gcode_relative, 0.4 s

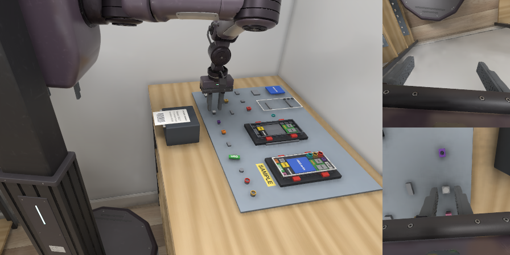R 280 -461 42, 0 0 -100, -28 96 0, 28. L 281 122 51, 0 0 -100, 0 100 0, 110. Base. Camera -590 -437 588, 80 6 -60, 9 -100 2

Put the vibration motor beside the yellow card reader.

T1 G91 G1 X0.1 Y-0.7 Z-9.7 A0.1 B0.1 C0.5 S28.3
